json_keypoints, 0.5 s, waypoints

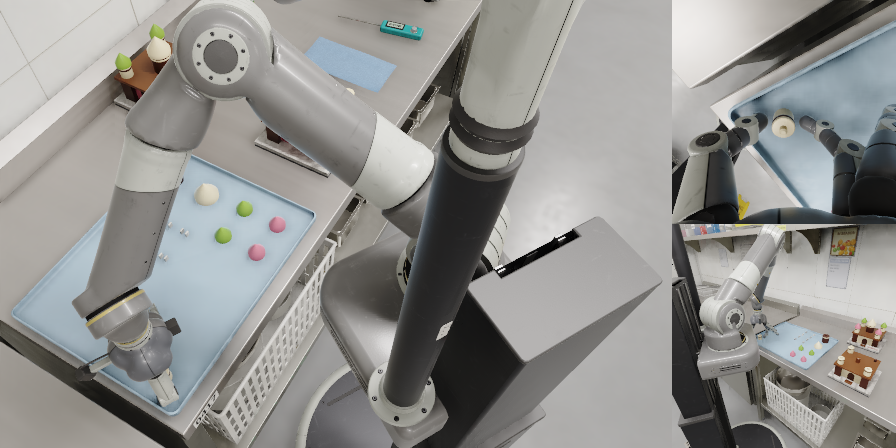R 231 452 28, 0 0 -100, 100 3 0, 43, tips 0 -34 175, 30 124 157, 0 32 178, -30 124 157. Base. Camera -227 360 1031, 49 -28 -83, -49 -87 1
{"arm": {"points": [231.4, 451.5, 147.8, 199.9, 450.9, 27.9, 262.4, 452.7, 27.7], "thumb": [0.0, -34.2, 175.4], "index": [30.3, 124.5, 157.3], "middle": [0.0, 31.6, 177.9], "ring": [-30.3, 124.2, 157.2]}, "base": [0.0, 0.0, 0.000]}

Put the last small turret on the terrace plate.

{"arm": {"points": [231.5, 451.4, 148.1, 207.4, 451.1, 28.1, 255.1, 452.5, 28.0], "thumb": [0.0, -26.6, 175.5], "index": [30.3, 124.4, 157.3], "middle": [0.0, 22.5, 177.5], "ring": [-30.3, 123.8, 157.5]}, "base": [-0.1, 0.0, 0.000]}
